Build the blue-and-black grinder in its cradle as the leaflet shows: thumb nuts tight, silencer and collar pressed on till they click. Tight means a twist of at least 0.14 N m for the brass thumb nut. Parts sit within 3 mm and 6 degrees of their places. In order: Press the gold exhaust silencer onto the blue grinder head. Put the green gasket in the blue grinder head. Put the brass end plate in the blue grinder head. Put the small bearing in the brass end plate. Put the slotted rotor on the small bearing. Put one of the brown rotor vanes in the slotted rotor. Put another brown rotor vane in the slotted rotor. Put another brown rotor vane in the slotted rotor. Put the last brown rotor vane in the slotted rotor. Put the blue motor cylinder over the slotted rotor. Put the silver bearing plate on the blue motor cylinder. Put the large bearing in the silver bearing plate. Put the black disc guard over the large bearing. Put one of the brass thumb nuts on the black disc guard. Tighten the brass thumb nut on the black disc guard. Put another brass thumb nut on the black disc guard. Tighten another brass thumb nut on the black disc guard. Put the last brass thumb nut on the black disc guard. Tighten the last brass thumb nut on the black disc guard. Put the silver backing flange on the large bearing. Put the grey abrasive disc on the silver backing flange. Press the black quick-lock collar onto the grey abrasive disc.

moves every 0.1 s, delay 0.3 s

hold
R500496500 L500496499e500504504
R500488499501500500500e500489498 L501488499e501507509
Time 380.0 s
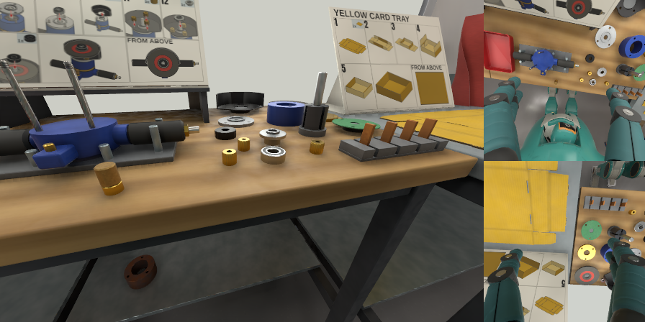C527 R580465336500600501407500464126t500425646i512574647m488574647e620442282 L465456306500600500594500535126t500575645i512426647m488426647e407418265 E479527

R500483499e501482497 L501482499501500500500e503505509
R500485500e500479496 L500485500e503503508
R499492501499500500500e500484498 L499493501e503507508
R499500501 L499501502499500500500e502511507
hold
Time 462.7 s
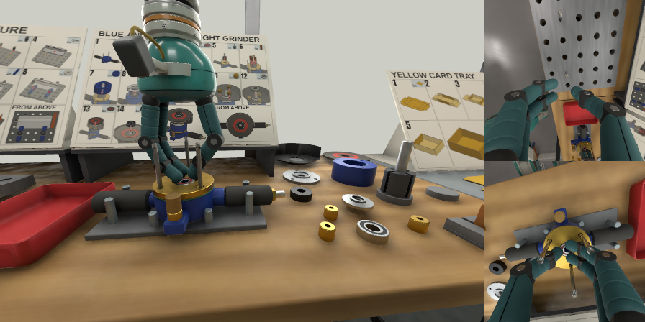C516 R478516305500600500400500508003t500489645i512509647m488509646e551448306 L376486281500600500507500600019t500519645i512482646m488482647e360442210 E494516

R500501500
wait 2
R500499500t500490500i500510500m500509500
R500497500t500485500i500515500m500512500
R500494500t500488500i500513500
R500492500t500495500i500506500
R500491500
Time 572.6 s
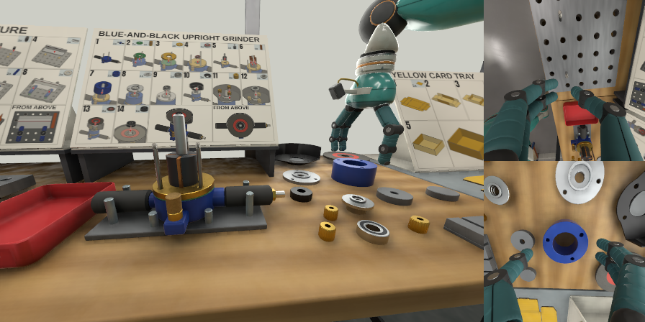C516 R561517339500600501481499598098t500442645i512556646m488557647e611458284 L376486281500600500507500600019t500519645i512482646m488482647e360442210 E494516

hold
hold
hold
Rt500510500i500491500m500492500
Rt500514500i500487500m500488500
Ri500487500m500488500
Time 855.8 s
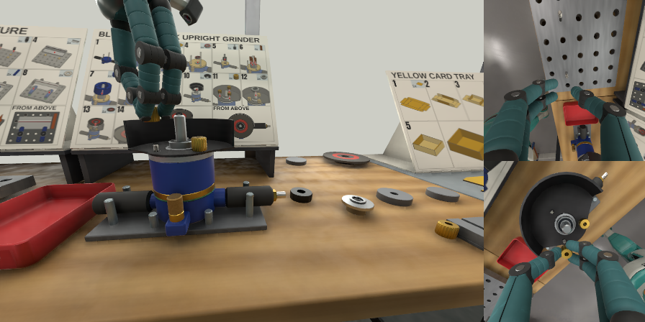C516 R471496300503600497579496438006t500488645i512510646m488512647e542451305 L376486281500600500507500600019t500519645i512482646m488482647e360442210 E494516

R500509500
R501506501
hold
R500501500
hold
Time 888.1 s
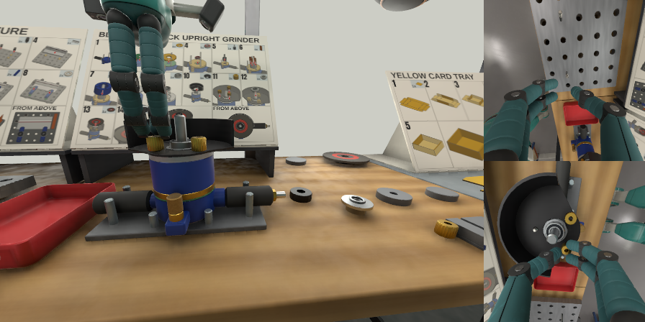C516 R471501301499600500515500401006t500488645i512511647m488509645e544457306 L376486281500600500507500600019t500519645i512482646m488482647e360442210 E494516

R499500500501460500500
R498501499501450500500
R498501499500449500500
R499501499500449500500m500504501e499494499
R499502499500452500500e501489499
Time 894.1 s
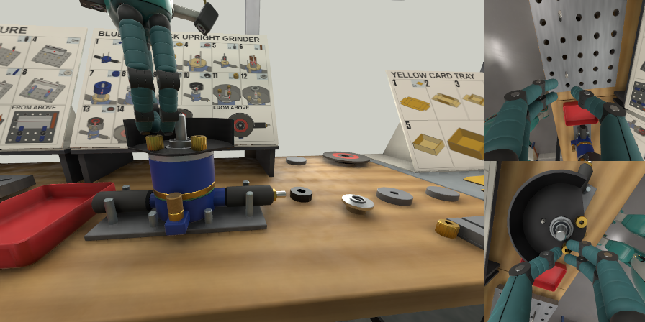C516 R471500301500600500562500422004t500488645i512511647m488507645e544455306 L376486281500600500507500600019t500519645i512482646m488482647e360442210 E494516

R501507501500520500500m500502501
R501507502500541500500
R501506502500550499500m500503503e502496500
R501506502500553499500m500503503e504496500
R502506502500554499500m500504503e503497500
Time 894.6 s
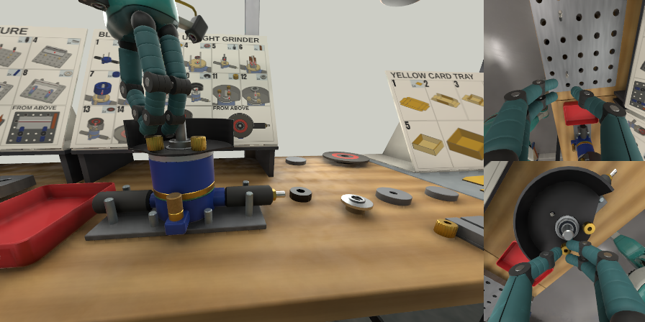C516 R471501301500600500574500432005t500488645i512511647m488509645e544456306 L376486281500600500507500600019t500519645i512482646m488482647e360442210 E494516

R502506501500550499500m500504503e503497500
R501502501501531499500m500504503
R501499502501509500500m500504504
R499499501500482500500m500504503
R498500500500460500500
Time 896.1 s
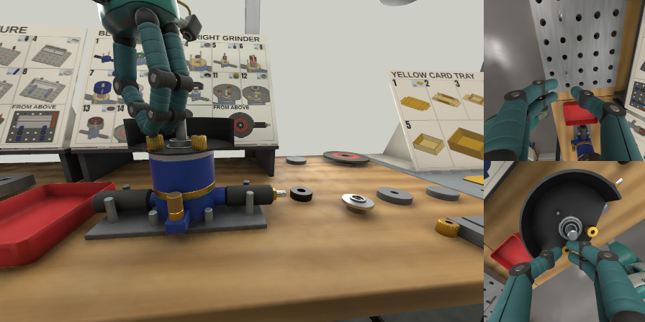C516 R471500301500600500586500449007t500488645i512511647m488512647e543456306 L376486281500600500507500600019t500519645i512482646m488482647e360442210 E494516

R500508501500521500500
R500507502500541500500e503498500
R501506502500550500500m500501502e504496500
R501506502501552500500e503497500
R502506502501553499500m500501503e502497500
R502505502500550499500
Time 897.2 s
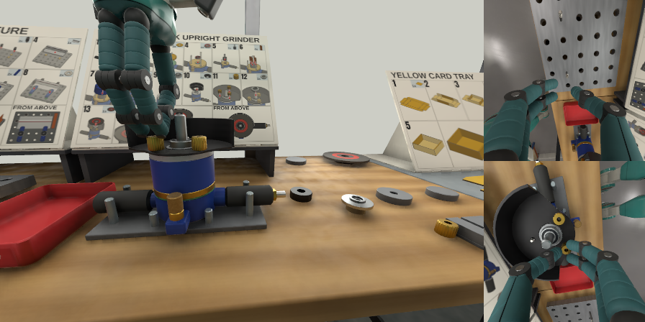C516 R472500301500600500490500401006t500488645i512511647m488511646e545453306 L376486281500600500507500600019t500519645i512482646m488482647e360442210 E494516

R498501499500449500500e497503500
R498500500500448500500
R499501499500452500500
R499505499500470500500m500502500
R500508500500492500500
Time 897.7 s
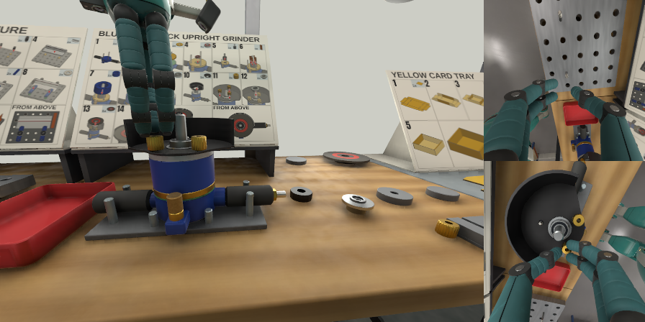C516 R471500301500600500546500411005t500488645i512511647m488510647e544455306 L376486281500600500507500600019t500519645i512482646m488482647e360442210 E494516

R501508501500520500500m500504500
R501507502500542500500e502497500
R501507502500551500500m500505502
R501506502500552500500m500505503
R502506501500553499500
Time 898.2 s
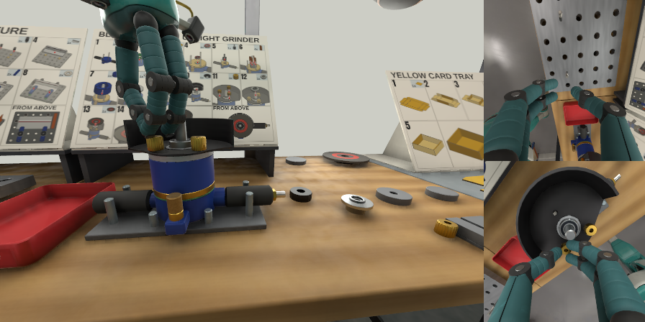C516 R471501301500600500579500439005t500488645i512511647m488509645e543457306 L376486281500600500507500600019t500519645i512482646m488482647e360442210 E494516

R502505501500550499500m500505504
R501502501501532499500
R501498502501509499500m500505504
R499499501500481500500m500505504e498496499
R498500500500460500500
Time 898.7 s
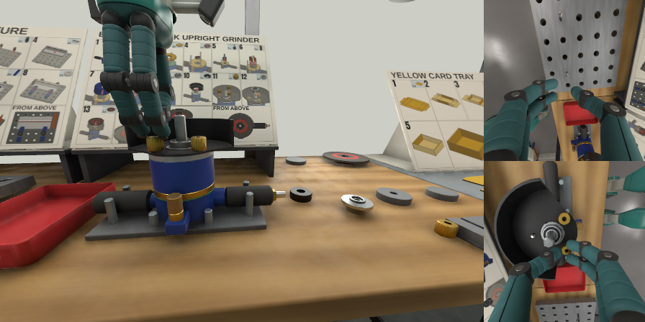C516 R472501301499600499498499400006t500488645i512511647m488510645e545455306 L376486281500600500507500600019t500519645i512482646m488482647e360442210 E494516

R498500499500451500500
R499501499500449500500m500503501
R499501499500448500500m500502500
R498501499500452500500m500497498
R498504499500470500500
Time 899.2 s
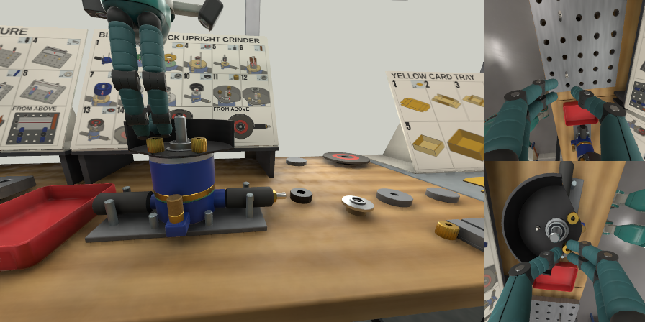C516 R471500301500600500528500404006t500488645i512511647m488512648e544455306 L376487281500600500507500600019t500519645i512482646m488482647e360442210 E494516

R500507500500493501500m500497498e502501501
R501506501500520500500
R502502502500541500500
R502502502500550500500
R502502502500552500500m500497499
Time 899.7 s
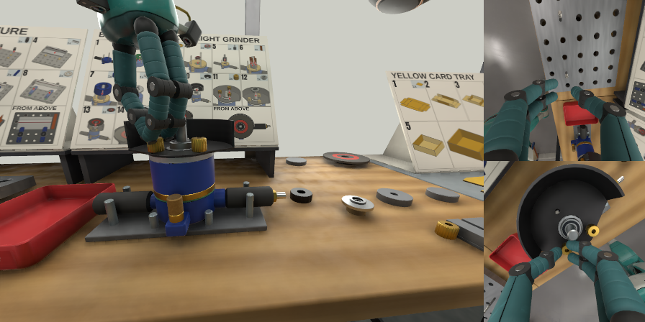C516 R470502301500600500586500449007t500488645i512511647m488512648e544458306 L376487281500600500507500600019t500519645i512482646m488482647e360442210 E494516

R502502501500553499500e501493499
R502501501500550499500m500495499
R501497501500531500500m500494499
R501494501500508500500
R500494502500481500500m500494498
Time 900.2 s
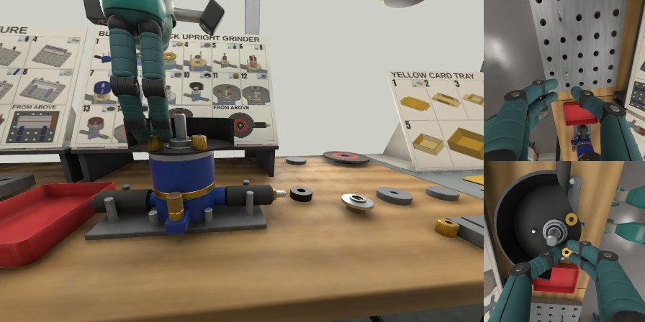C516 R471502301500600500515500401008t500488645i512511647m488514647e545456306 L376486281500600500507500600019t500519645i512482646m488482647e360442210 E494516

R499498501500460500500m500494498
R498500500501451500500
R498500500500449500500m500499499e497502500
R498500499500448500500m500502500
R498500498500452500500m500503501
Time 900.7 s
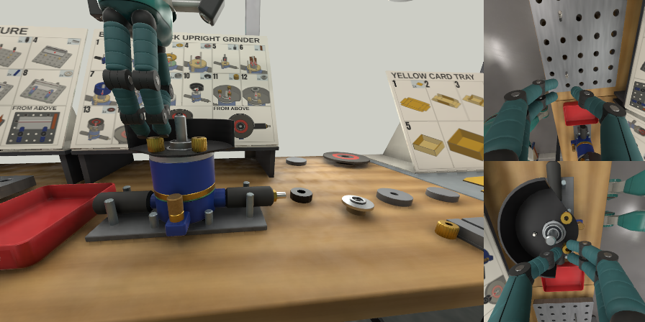C516 R472500301500600500519500402006t500488645i512511647m488510646e545455306 L376487281500600500507500600019t500519645i512482646m488482647e360442210 E494516

R499504498500470500500m500503501
R500508500500493501500
R501507501500520500500
R501507502500541500500e501497500
R501506502500550500500m500503503
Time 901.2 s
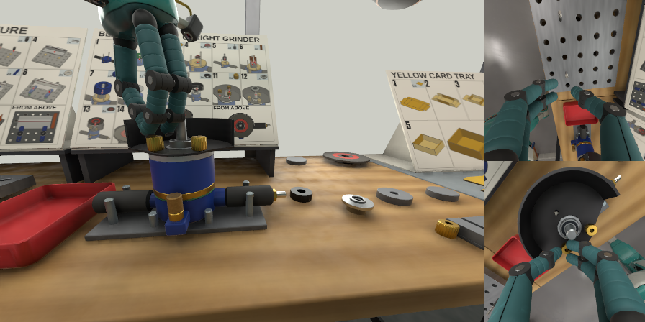C516 R471500301500600500585500448005t500488645i512511647m488509646e543457306 L376486281500600500507500600019t500519645i512482646m488482647e360442210 E494516

R502506502500553499500
R502506502500553499500m500504503
R502505502500549499500m500504504
R502502502500532499500m500504504
R501499502501509499500m500504504
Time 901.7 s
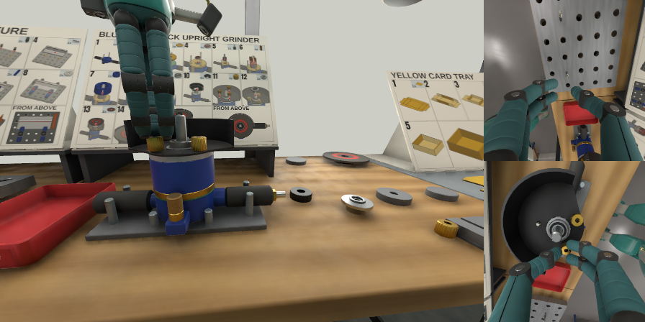C516 R471501301499600500543500410005t500488645i512511647m488509645e544456306 L376486281500600500507500600019t500519645i512482646m488482647e360442210 E494516

R499499501501482500500m500504503
R498500500500460500500e499501500
R499501500500451500500m500503501
R499501499500449500500
R498501499500448500500m500503500
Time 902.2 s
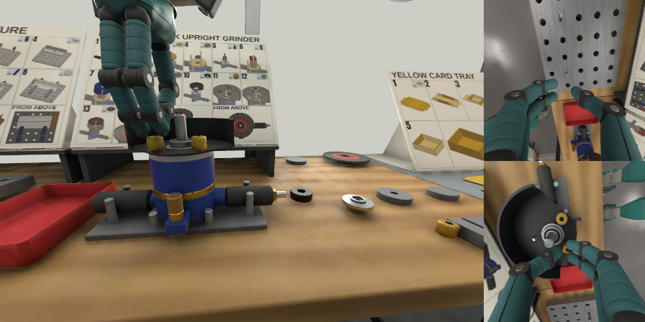C516 R472500301500600500494500400006t500488645i512511647m488511648e545455306 L376486281500600500507500600019t500519645i512482646m488482647e360442210 E494516

R498501499500452500500e498502500
R499501499500470500500
Rm500503500
R500500500500498500500
Rm500499499
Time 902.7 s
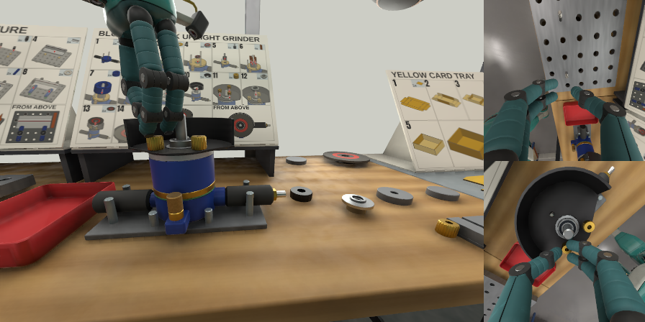C516 R471500301500600500581500441006t500488645i512511647m488511647e543457306 L376486281500600500507500600019t500519645i512482646m488482647e360442210 E494516

Rm500498499
R500501500m500497499
R500504500
R501507500500504500500m500499500
R501506501500522500500
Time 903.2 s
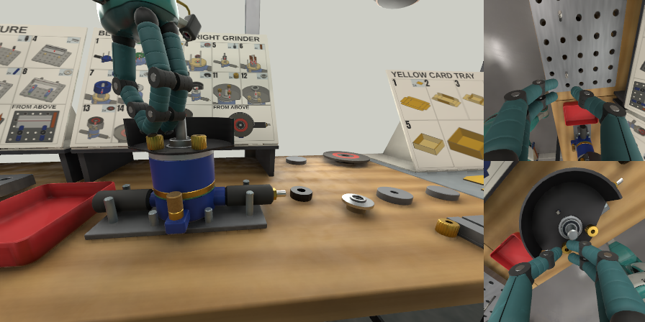C516 R470500301500600500586500450007t500488645i512511647m488513647e543457306 L376486281500600500507500600019t500519645i512482646m488482647e360442210 E494516

R501503502500541500500m500499500
R502502502500550500500
R502502502501552500500m500497500e504496500
R502502501500552499500m500496499
R502501501500549499500m500495499
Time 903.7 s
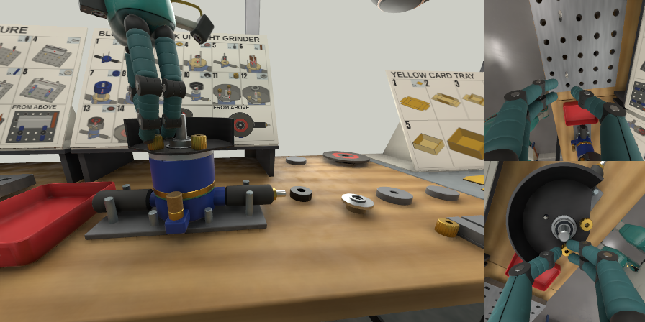C516 R471502301500600500566500425007t500488645i512511647m488513647e544458307 L376486281500600500507500600019t500519645i512482646m488482647e360442210 E494516

R502497501500531500500
R501493502500508500500m500494498
R500495502500481500500m500493498e498494499
R499498501500459500500
R499499500500450500500m500494498
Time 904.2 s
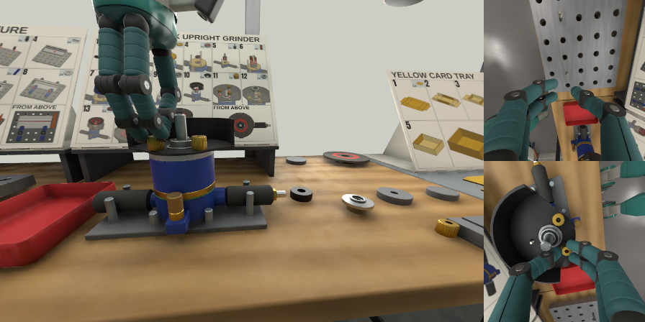C516 R472501301500600500488500401007t500488645i512511647m488513647e545456306 L376486281500600500507500600019t500519645i512482646m488482647e360442210 E494516

R498500500500448500500m500497499
R498500499500448500500m500502500
R498501498500452501500
R499505499500470501500m500503501e499501500
R500508500500493500500e500500500
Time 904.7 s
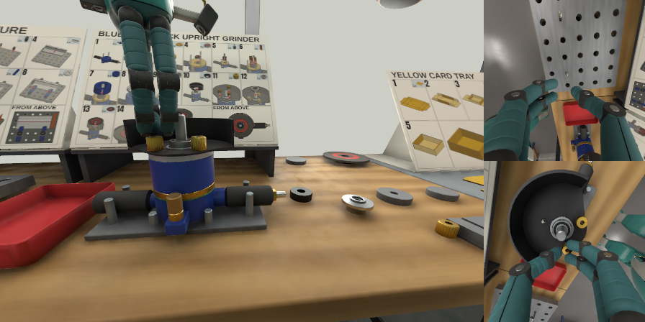C516 R471500301500600500555500416004t500488645i512511647m488508646e544457306 L376486281500600500507500600019t500519645i512482646m488482647e360442210 E494516

R501507501500520500500m500502501
R501507502500541500500m500503502
R501506502500551499500
R502506502500553499500m500504503
R502506502501553499500m500505503
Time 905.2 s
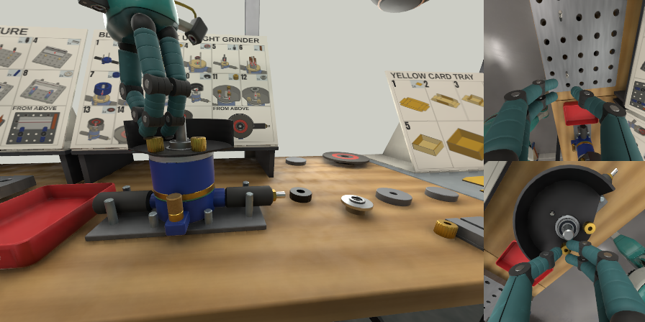C516 R471501301500600500579500439005t500488645i512511647m488508645e544458306 L376486281500600500507500600019t500519645i512482646m488482647e360442210 E494516

R502505502501549499500m500505504e503496500
R502502502500532499500m500505504e503495500
R501499501500509499500m500505504
R500499501500482499500
R499500500500460500500
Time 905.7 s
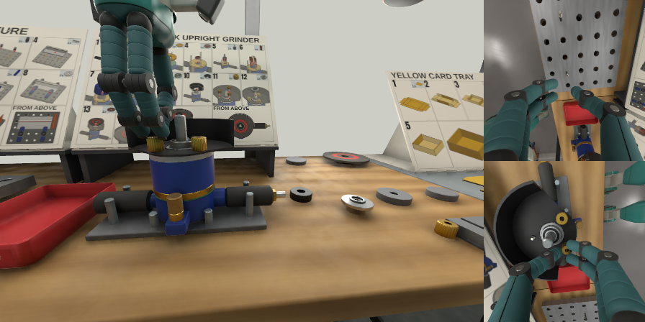C516 R472501301499600500493500400006t500488645i512511647m488510645e545456306 L376486281500600500507500600019t500519645i512482646m488482647e360442210 E494516

R498501499500450500500
R498501499500449500500e498503500
R498501499500449500500
R499501499500452500500m500503501
R500505499500470500500
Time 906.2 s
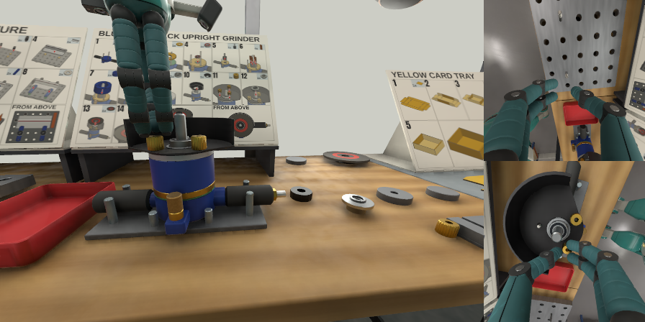C516 R471500301500600500546500411006t500488645i512511647m488511648e544457306 L376486281500600500507500600019t500519645i512482646m488482647e360442210 E494516

R500508500500492500500
R501508501500520500500m500504501
R501508502500541500500e503498500
R501507502500551500500
R502507502501553499500
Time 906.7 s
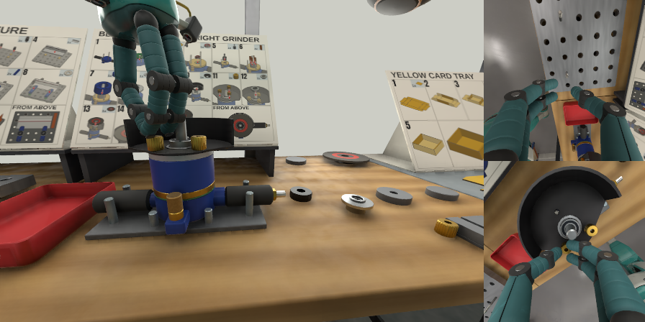C516 R471500301500600500583500445006t500488645i512511647m488510646e543458307 L376486281500600500507500600019t500519645i512482646m488482647e360442210 E494516

R502507502500553499500m500504503
R502506502500549499500
R502502502501532499500
R501499501501509499500
R500499501500482500500m500503503e500497500
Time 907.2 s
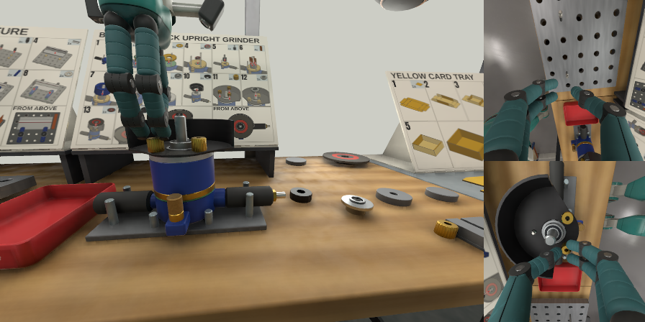C516 R471501301500600499507499400006t500488645i512511647m488511645e544457307 L376487281500600500507500600019t500519645i512482646m488482647e360442210 E494516

R499500500500460500500
R499500500500451500500
R498501499500449500500m500502501
R498501499500448500500e497498499
R498501499500452501500m500498498e502490499
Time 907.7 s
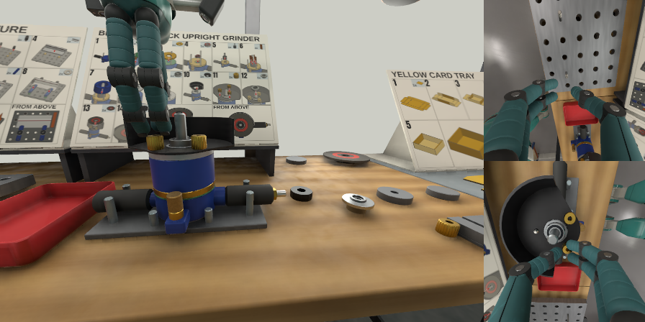C516 R471500301500600500519500402007t500488645i512511647m488512648e544456306 L376486281500600500507500600019t500519645i512482646m488482647e360442210 E494516

R499504499500470501500
R500508500500493500500m500498498
R501505501500520500500m500499499
R501503501500541500500e504496500
R502502502500550499500m500498500
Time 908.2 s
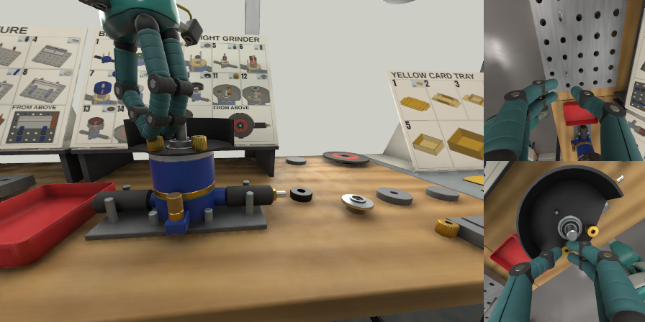C516 R471501301500600500586500449006t500488645i512511647m488512647e544455306 L376486281500600500507500600019t500519645i512482646m488482647e360442210 E494516

R502502502500552499500
R502502501501553500500m500496499
R503501501501550500500e502492499
R502497501500531499500m500495499
R501494502500508500500m500494498
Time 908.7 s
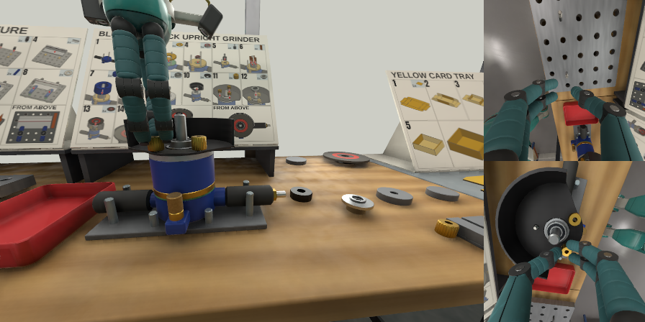C516 R471502301500600500525500403008t500488645i512511647m488514647e545454306 L376486281500600500507500600019t500519645i512482646m488482647e360442210 E494516

R500495502500482500500
R499497501500460500500m500494498
R498499500500450500500
R498500499500449500500m500498499
R498501499500449500500m500502501e497502500
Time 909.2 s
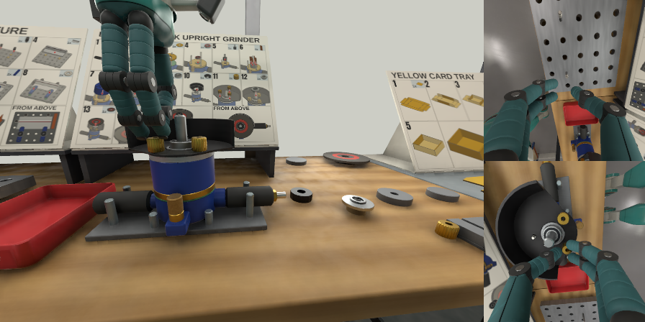C516 R471500301500600500509500400007t500488645i512511647m488512647e545452306 L376487281500600500507500600019t500519645i512482646m488482647e360442210 E494516

R498500499500452500500m500503501
R499500500500470500500
R500500500500489500500
hold
hold
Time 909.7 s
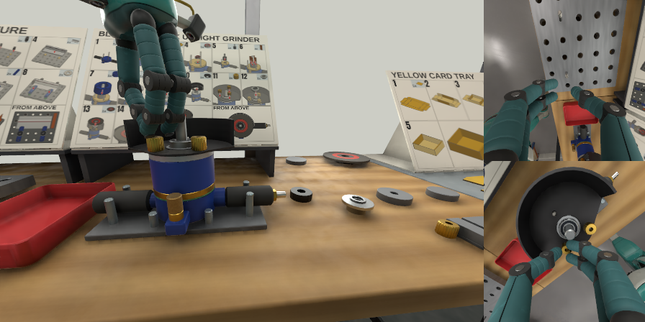C516 R471500301500600500584500446005t500488645i512511647m488510646e544454306 L376486281500600500507500600019t500519645i512482646m488482647e360442210 E494516

R500504500
R500508500500504501500
R500508501500522500500
R501507501500541500500
R501506502500550500500m500502502e502496500
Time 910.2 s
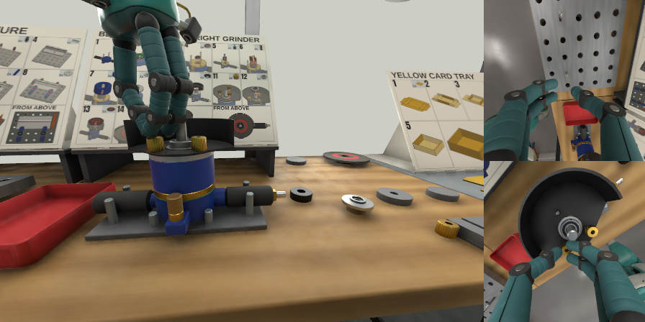C516 R471501301500600500586500449006t500488645i512511647m488510646e544455306 L376486281500600500507500600019t500519645i512482646m488482647e360442210 E494516

R501506502500552499500m500503503
R502506502500553499500
R502506501500549499500
R502502501500531499500m500503504
R501499502500508499500m500504504
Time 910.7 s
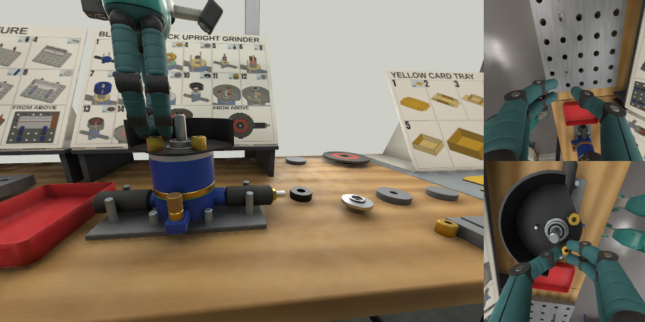C516 R471501301500600500524500403005t500488645i512511647m488510645e545453306 L376486281500600500507500600019t500519645i512482646m488482647e360442210 E494516

R499499502500481500500
R498500500501460500500e498502500
R498501499501451500500
R498501499500448500500
R499501499499448500500m500502500e497503500
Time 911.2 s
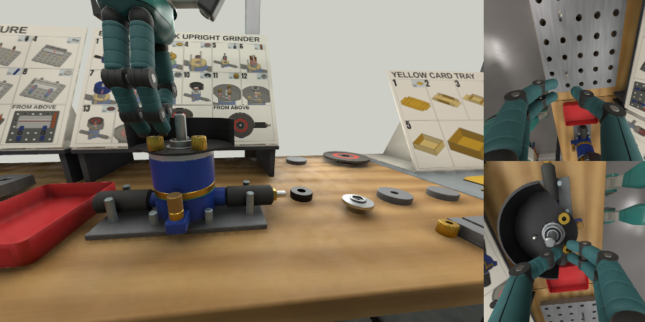C516 R471500302500600500509500400006t500488645i512511647m488511648e545453306 L376486281500600500507500600019t500519645i512482646m488482647e360442210 E494516

R499502499500452500500m500503500
R500505500500470500500
R500508500500493500500
R501508501500520500500m500504501
R501507502500541500500
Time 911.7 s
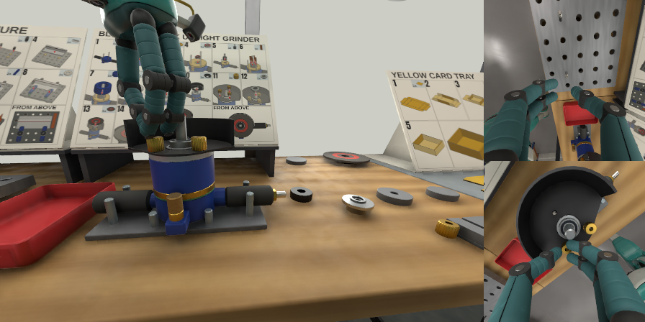C516 R470500301500600500584500446006t500488645i512511647m488510647e544455306 L376486281500600500507500600019t500519645i512482646m488482647e360442210 E494516

R501507502500551500500e502497500
R501506502501553499500m500504503
R502506502501553499500
R502506501500550500500m500503504
R500503501500532500500
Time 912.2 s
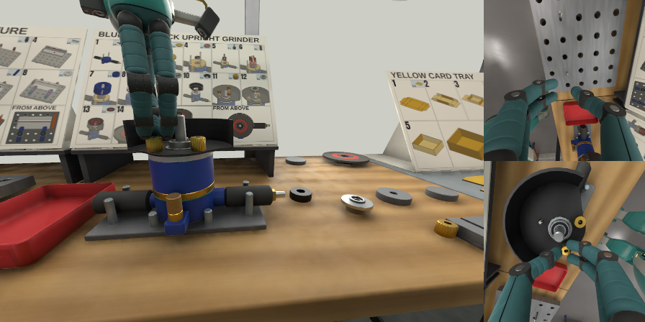C516 R471501301500600500543500410006t500488645i512511647m488511645e544455306 L376486281500600500507500600019t500519645i512482646m488482647e360442210 E494516

R499499502500509499500
R498499502500482500500
R497501501500460500500m500501501e498501500
R497501499501451500500m500500501
R498501499501449500500
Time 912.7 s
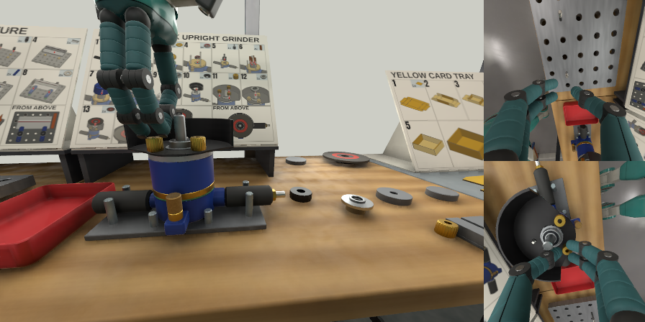C516 R472500301500600499494499400007t500488645i512511647m488513648e545453306 L376486281500600500507500600019t500519645i512482646m488482647e360442210 E494516

R499501499500448500500m500501500
R499502500500452500500e499504500
R499505500500470500500
R500508500500493500500
R501508501500520500500
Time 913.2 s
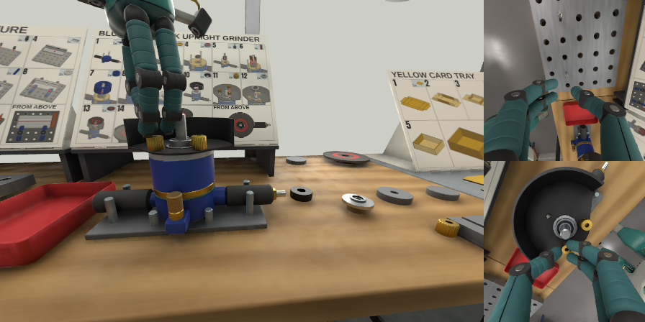C516 R471500301500600500576500435006t500488645i512511647m488510648e544455306 L376486281500600500507500600019t500519645i512482646m488482647e360442210 E494516

R501507502500541500500
R501507502500551500500m500504502e502497500
R501507501500553500500
R501507501500553500500
R500506501500550499500
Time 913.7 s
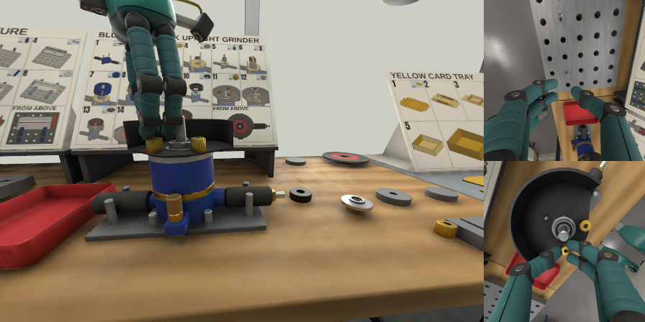C516 R471501301500600500567500426006t500488645i512511647m488510646e544456306 L376486281500600500507500600019t500519645i512482646m488482647e360442210 E494516

R499503501501532499500m500502503
R498499501501509500500
R498499502500482500500
R497500501500460500500e497501500
R498500499500451500500
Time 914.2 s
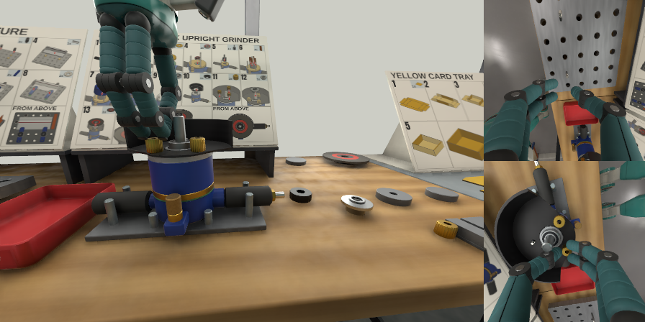C516 R472501301500600500489500401007t500488645i512511647m488512646e545454306 L376487281500600500507500600019t500519645i512482646m488482647e360442210 E494516

R499500499500449500500m500501501
R498500499500448501500
R498501499500452501500m500499499e499502500
R499505499500470500500
R500507500500493500500
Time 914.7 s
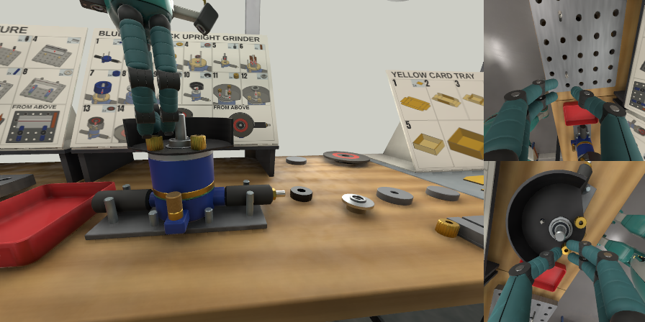C516 R471500301500600500562499422007t500488645i512511647m488513648e544455306 L376486281500600500507500600019t500519645i512482646m488482647e360442210 E494516

R501506501500520500500m500499499
R501503502501541500500
R502502502500550500500
R502502502500553500500e503495500
R503502501500553499500m500496499
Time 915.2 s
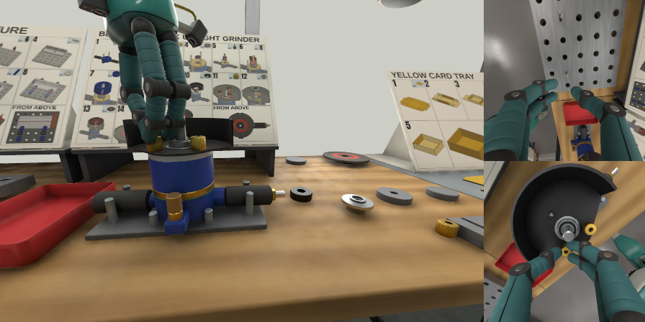C516 R471502301500600500574500432007t500488645i512511647m488513647e544456306 L376486281500600500507500600019t500519645i512482646m488482647e360442210 E494516

R503500501500549499500m500495498
R502496502500531500500m500493498
R500493502500509500500
R499494501500482500500m500492497
R499498501500460500500m500493498e499501500
